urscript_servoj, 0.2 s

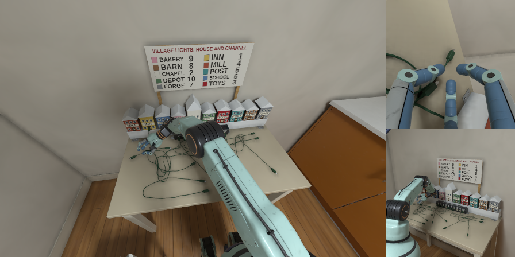R joints -21 62 58 -117 -59 116, 551 439 853, -13 80 -58, 74 47 48, 23, tips 0 -20 147, 17 10 146, -17 10 147. Torso joints 253. Base. Camera 54 199 1503, 69 -10 -71, -14 -99 0
servoj([-0.3635, 1.0863, 1.0130, -2.0368, -1.0308, 2.0293])
rq_move(213)
set_thumb([0.000, -0.020, 0.147])
set_index([0.017, 0.010, 0.146])
set_middle([-0.017, 0.010, 0.147])
set_torso([0.253])
set_base([0.000, 0.000, 0.0000])

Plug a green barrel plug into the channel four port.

servoj([-0.3628, 1.0848, 1.0182, -2.0315, -1.0280, 2.0258])
set_thumb([0.000, -0.019, 0.147])
set_index([0.016, 0.009, 0.146])
set_middle([-0.018, 0.009, 0.147])
